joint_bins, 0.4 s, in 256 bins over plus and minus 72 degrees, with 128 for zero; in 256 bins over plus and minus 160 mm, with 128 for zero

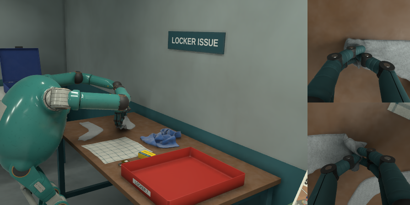R joints 99 36 -67 85 83 -93 -142, 522 -30 853, -2 -1 -100, -86 -52 2, 0, tips 0 -6 145, 12 5 147, -12 6 147. L joints 106 51 -85 72 -97 69 -51, 676 188 854, 29 4 -96, -13 -99 -8, 0, tips 0 1 143, 12 4 144, -12 -11 145. Torso joints 417. Base. Camera -387 -1770 1472, 55 81 -23, 83 -56 3

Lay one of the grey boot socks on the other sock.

132 139 136 152 138 118 138 1 128 128 128 128 128 128 128 128 128 136 141 133 152 138 145 143 0 128 128 128 128 128 129 128 128 128 128 128 128 128
